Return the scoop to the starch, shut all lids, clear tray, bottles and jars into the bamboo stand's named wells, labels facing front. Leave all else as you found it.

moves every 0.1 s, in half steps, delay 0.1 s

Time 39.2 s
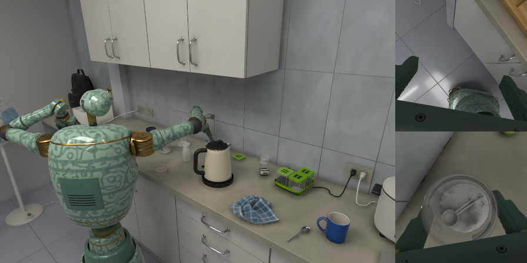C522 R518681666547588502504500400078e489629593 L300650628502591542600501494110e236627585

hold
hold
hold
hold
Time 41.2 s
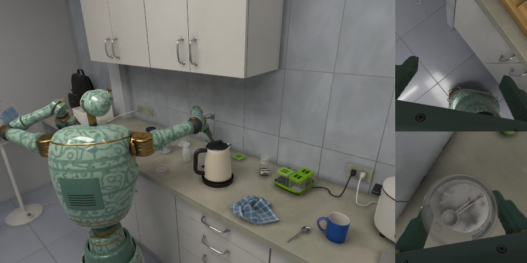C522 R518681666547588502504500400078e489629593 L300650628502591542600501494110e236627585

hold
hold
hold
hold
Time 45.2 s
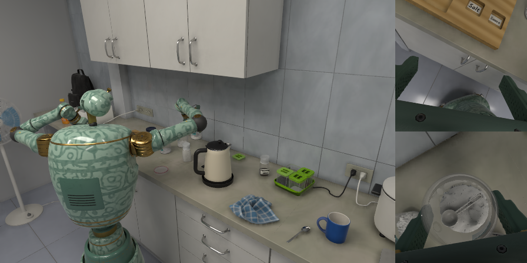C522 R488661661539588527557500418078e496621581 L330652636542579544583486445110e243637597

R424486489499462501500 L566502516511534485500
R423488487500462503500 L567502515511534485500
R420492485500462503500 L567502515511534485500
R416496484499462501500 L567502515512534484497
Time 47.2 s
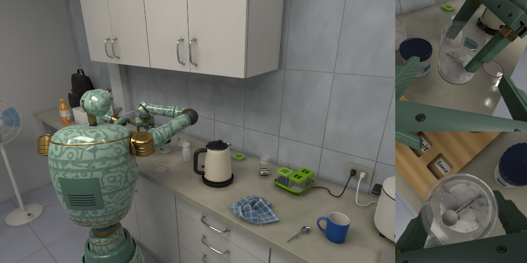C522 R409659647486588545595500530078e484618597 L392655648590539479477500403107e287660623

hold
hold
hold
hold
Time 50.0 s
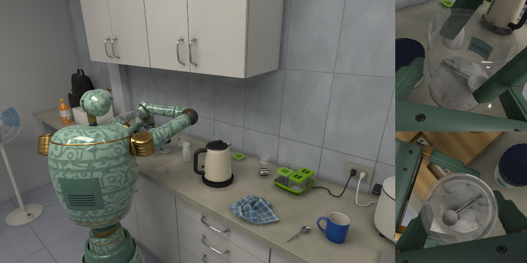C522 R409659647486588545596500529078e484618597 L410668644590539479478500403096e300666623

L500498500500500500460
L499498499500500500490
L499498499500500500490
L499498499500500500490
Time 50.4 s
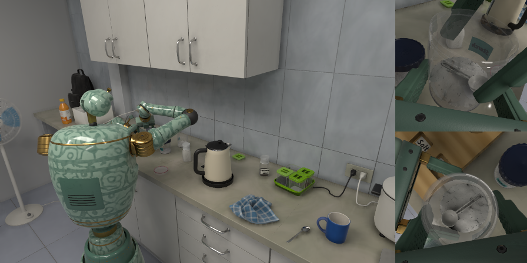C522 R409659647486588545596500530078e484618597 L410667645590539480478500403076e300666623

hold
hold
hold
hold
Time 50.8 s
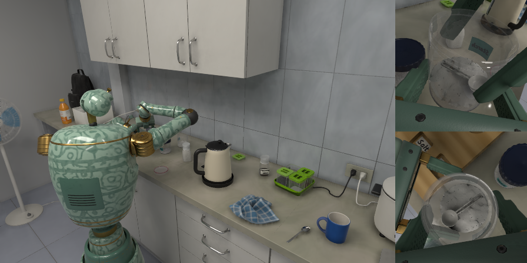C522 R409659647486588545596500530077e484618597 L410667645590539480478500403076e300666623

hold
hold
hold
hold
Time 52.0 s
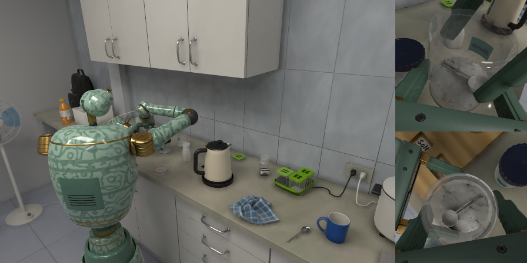C522 R409659647486588545596500530077e484618597 L410667645590539479478500403076e300666623

hold
hold
hold
hold
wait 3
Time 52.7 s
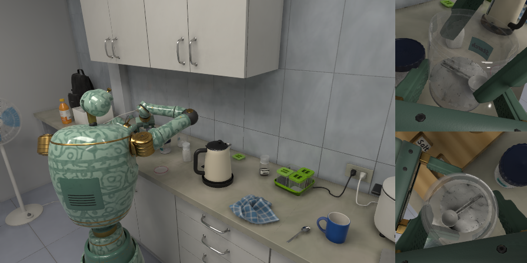C522 R409659647486588545596500530077e484618597 L410667645590539480478500403076e300666623

hold
hold
hold
hold
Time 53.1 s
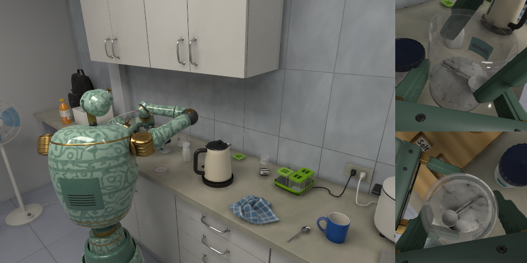C522 R409659647486588545596500530077e484618597 L410667645590539480478500403076e300666623

hold
hold
hold
hold
hold
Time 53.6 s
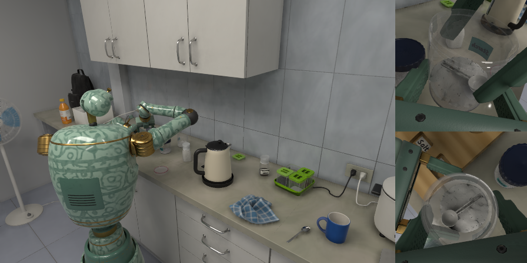C522 R409659647486588545596500530077e484618597 L410667645590539480478500403076e300666623

hold
hold
hold
hold
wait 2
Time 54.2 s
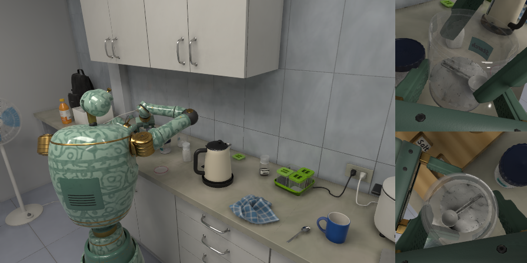C522 R409659647486588545596500530077e484618597 L410667645590539480478500403076e300666623

hold
hold
hold
hold
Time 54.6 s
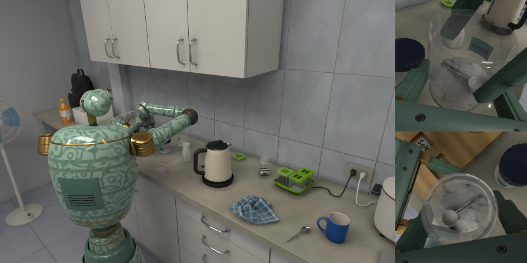C522 R409659647486588545596500530077e484618597 L410667645590539479478500403076e300666623

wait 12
R500500500500500500521
hold
hold
hold
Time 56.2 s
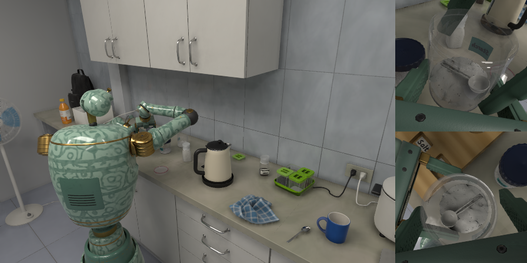C522 R409659647486588545596500530098e484618597 L410667645590539479478500403076e300666623

R500496497
R502470486
R507436471
R511418464
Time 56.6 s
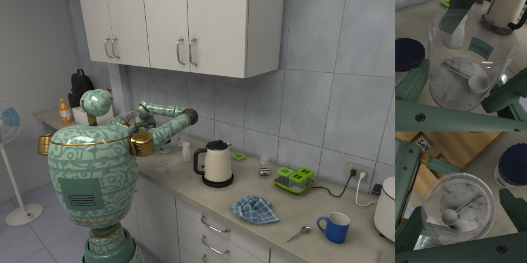C522 R409657646486588545596500529098e484617596 L410668645590539479478500403076e300666623

R512416462 L499498499
R507442474 L472500504500488500500
L437500511500472500500
L413498513500464500500
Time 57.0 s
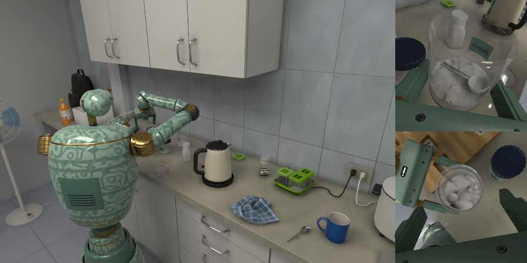C522 R411641639486588545596500530098e485610592 L406668645591539485484500401076e292667621

L410498514500462500500
R501498499 L414498512500464500500
L414498512500464500500
L413498513500464500500
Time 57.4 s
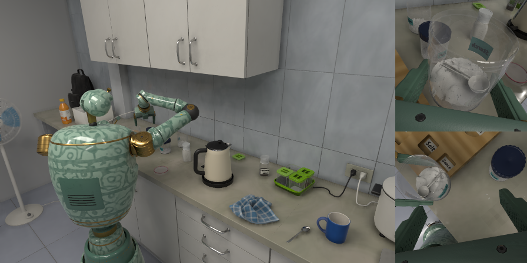C522 R411641639486588545596500530098e485610592 L387667648591539511511501401076e272668613

L411500512500462500500
L411500512500462500500
L413500513499464499500
L441500509499476499500
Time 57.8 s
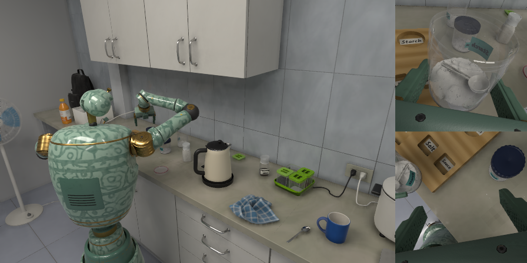C522 R411641639486588545596500530098e485610592 L371667651586539533535501406076e261669605

L476500503500490500500
hold
L503500500
hold
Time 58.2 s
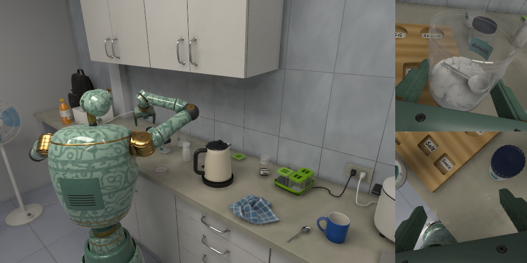C522 R411641639486588545596500530098e485610592 L363667652582539542545500411076e256669601

hold
hold
hold
B501502496
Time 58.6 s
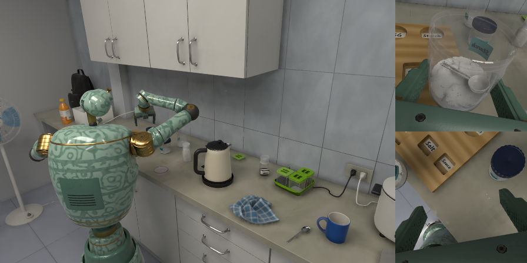C522 R411641639486588545596500530098e485610592 L363667652582539542545500411076e256669601

B501506486
B502511473
B502515461
B503519450
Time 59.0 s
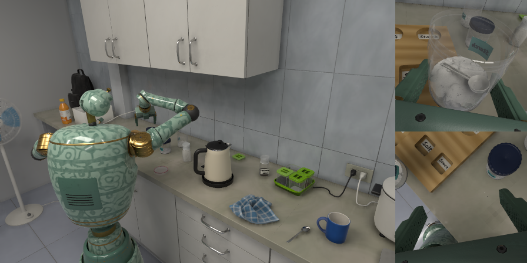C522 R413641638488588545597500526098e485610588 L366668653584539538541500409076e256669605

B504523440
B506526433
B506529427
B506530423
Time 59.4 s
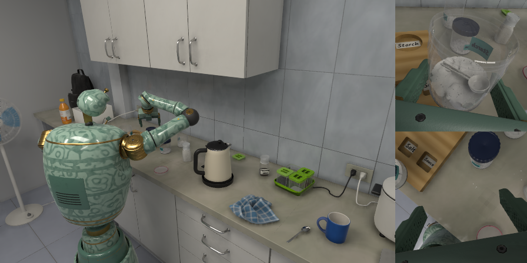C522 R422641630496588547600500509098e484610569 L378667653589539524525500403076e262669625

B506530421
B506530422
B506529425
B506527430
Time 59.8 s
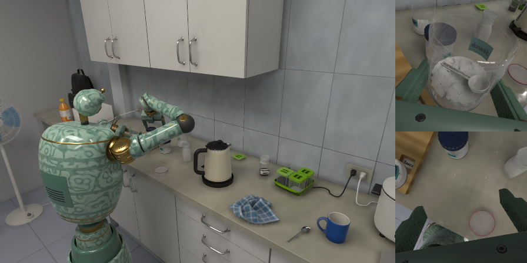C522 R432641617508588546599500483098e476610539 L395667650592539500500500400076e278669656

B505524438
B504521447
B503517457
B502512468
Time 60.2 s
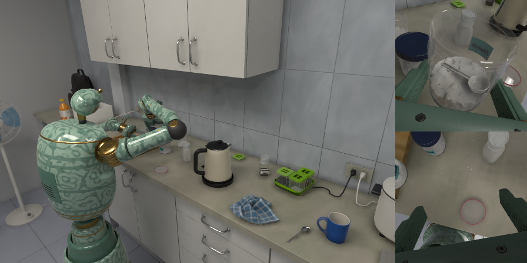C522 R437641608515588545595500468098e469610526 L406668647591539485484500401076e289669668

B501507480
hold
hold
hold
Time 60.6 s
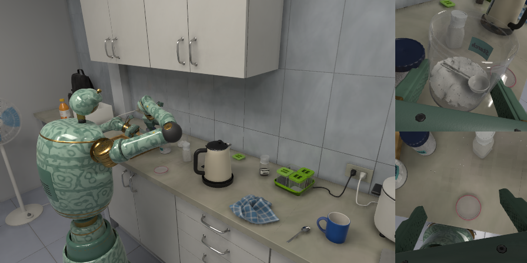C522 R438641604518588543592500462098e465610520 L410667644590539479477500403076e295669674

hold
hold
hold
hold
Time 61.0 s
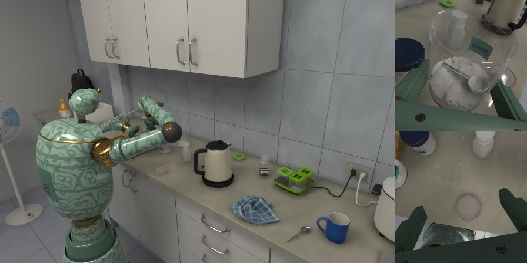C522 R438641604518588543592500462098e465610520 L410667644590539479478500403076e294669674

R496522499492488500500
R493546499484476499500
R492558500482470500500
R490554499482470500500
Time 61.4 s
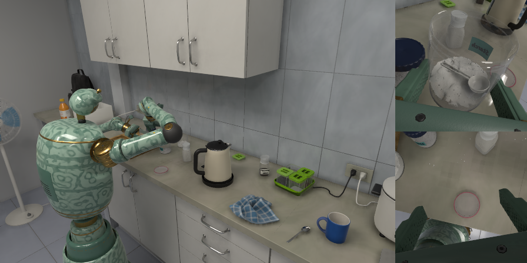C522 R438647604514591539596497472098e466612522 L410668644590539480478500403076e294669674

R491554498480470501500
R493554496480472501504
R491556498480472501500
R493554499482470500500
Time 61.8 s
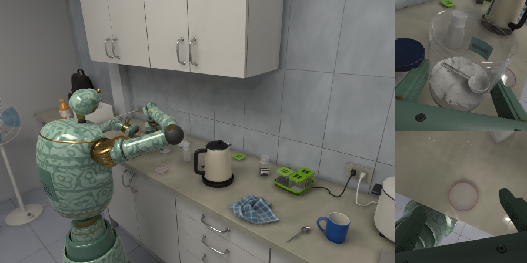C522 R436657604507596528600495492102e467615525 L410667644590539480478500403076e294669674

R493552499482470500500
R493552496482472500500
R493554496482472500500
R494554497482470500500
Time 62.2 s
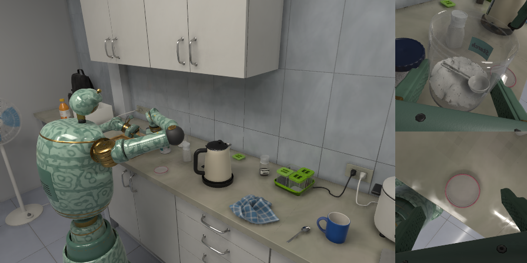C522 R435671603502599514599496517102e467618532 L410667644590539480478500403076e294669674

R494552497480470501500
R494548497482474500500
R496530499490484499500
R499510499497494500500
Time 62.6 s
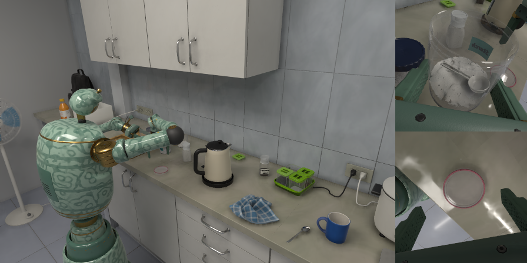C522 R434681603500600501594500535102e466620538 L410668644590539480478500403076e294669674

hold
hold
hold
hold
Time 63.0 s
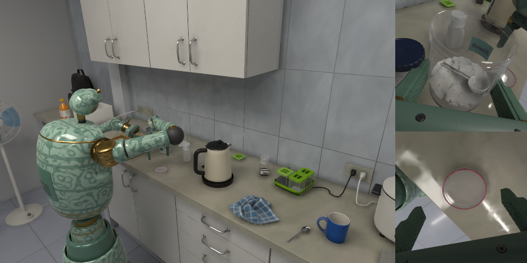C522 R434682603500600500593500538102e466621539 L410667644590539479478500403076e294669674

hold
hold
hold
hold
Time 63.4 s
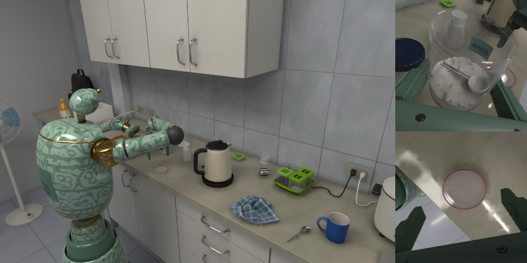C522 R434682603500600500593500537102e466621539 L410667644590539479478500403076e294669674

hold
hold
hold
hold
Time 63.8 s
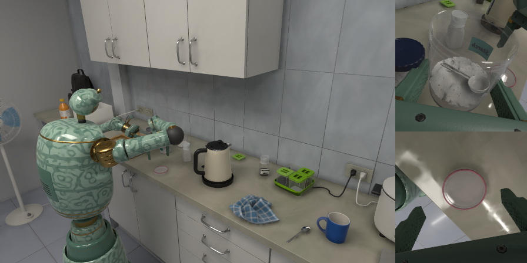C522 R434682603500600500593500537102e466621539 L410667644590539479478500403076e294669674

hold
R500506497
R504536490
R510566482
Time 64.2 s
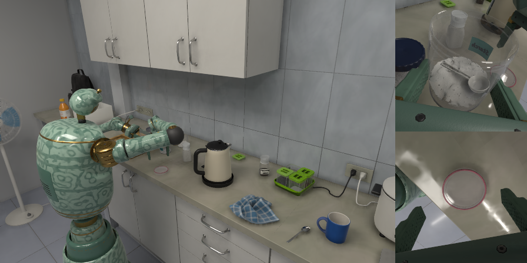C522 R434683603500600500593500537102e466622538 L410667644590539479478500403076e294669674

R510574482
R507566490500500500496
R501560496
R500554497
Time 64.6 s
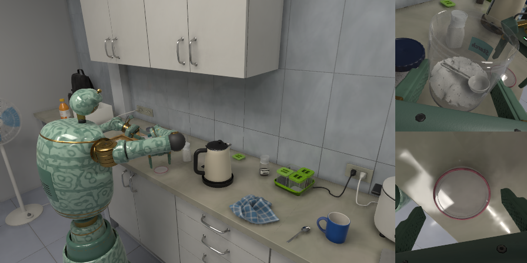C522 R436697600500600500593500537102e467629537 L410668644590539480478500403076e294669674

R499532499
R499510499
hold
R499498499500500500460
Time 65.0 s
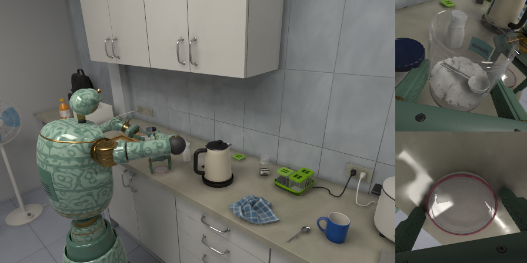C522 R435704600500600500593500538099e467633537 L410667644590539479478500403076e294669674

R500498500500500500460
R500500500500500500490
R500500500501500499490
R499496499501500499490
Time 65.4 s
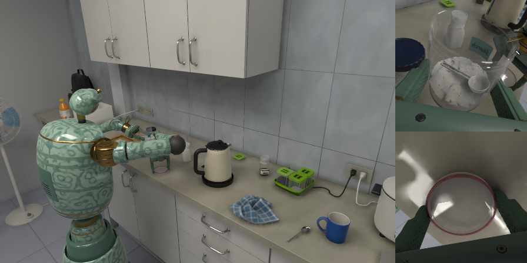C522 R436704600500600500593500538085e467633537 L410667644590539479478500403076e294669674

R499482499
R500466500
R500460500
R499460499
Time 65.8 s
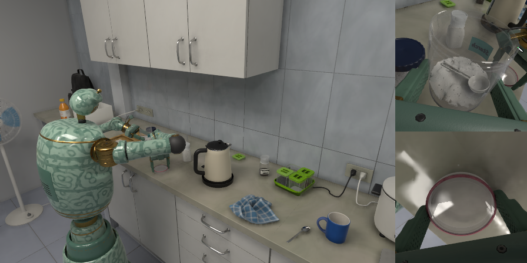C522 R436700600500600501593499537085e467630537 L410667644590539479478500403076e294669674

R499474499
hold
hold
hold
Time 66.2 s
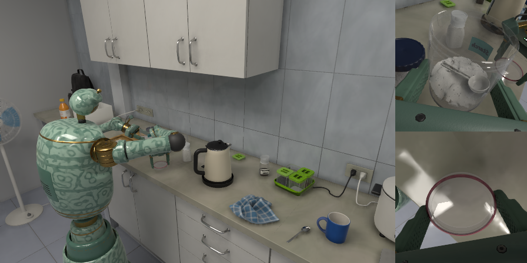C522 R435695600500600501593499538085e467628536 L410667644590539479478500403076e294669674

hold
hold
hold
hold
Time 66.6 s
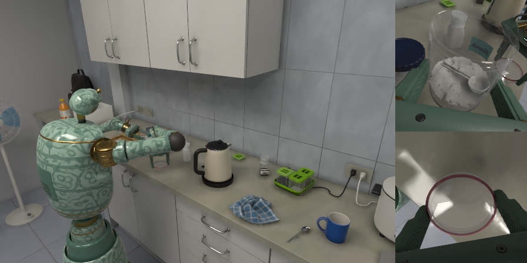C522 R435695600500600500593500538085e467628536 L410667644590539479478500403076e294669674

hold
hold
hold
hold
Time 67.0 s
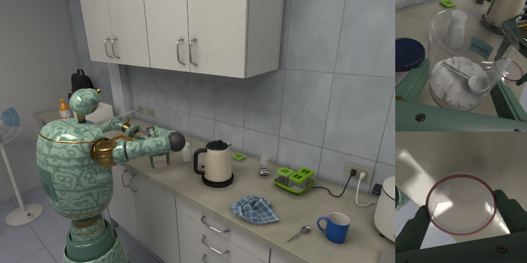C522 R435695600500600500593500538085e467628536 L410667644590539479478500403076e294669674

hold
hold
hold
hold
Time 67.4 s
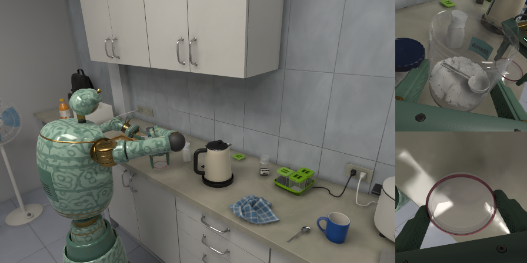C522 R435695600500600500593500538085e467628536 L410667644590539479478500403076e294669674

hold
hold
hold
hold
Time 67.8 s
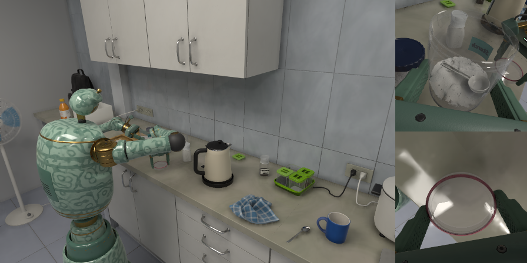C522 R435695600500600500593500538085e467628536 L410667644590539479478500403076e294669674

hold
hold
hold
hold
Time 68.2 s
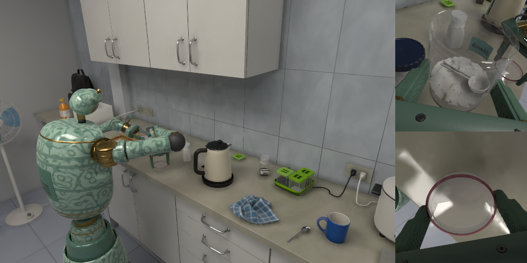C522 R435695600500600500593500538085e467628536 L410667644590539479478500403076e294669674

hold
hold
hold
hold
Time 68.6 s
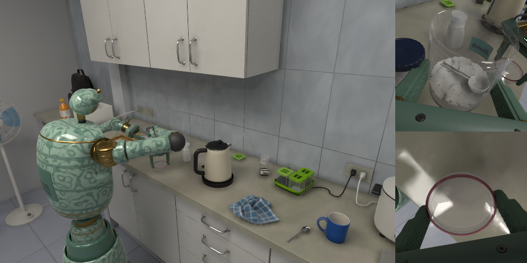C522 R435695600500600500593500538085e467628536 L410667644590539479478500403076e294669674

hold
hold
hold
hold
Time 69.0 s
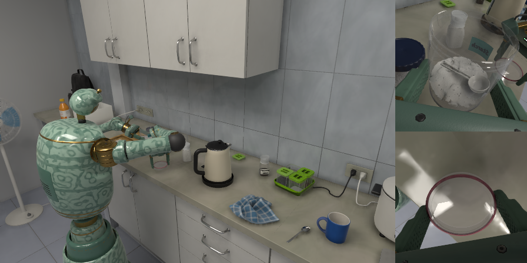C522 R435695600500600500593500538085e467628536 L410667644590539479478500403076e294669674

hold
hold
hold
hold
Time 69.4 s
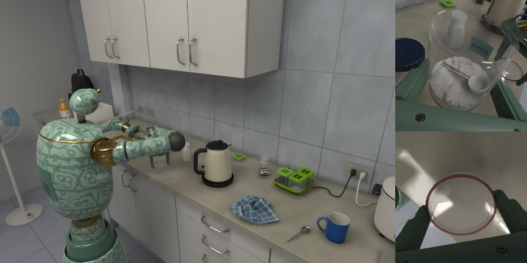C522 R435695600500600500593500538085e467628536 L410667644590539479478500403076e294669674

hold
hold
hold
hold
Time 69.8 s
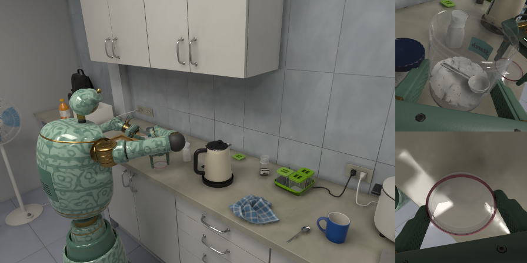C522 R435695600500600500593500538085e467628536 L410667644590539479478500403076e294669674

hold
hold
hold
hold
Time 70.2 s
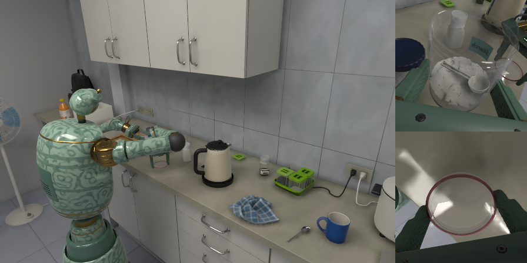C522 R435695600500600500593500538085e467628536 L410667644590539479478500403076e294669674

hold
hold
hold
hold
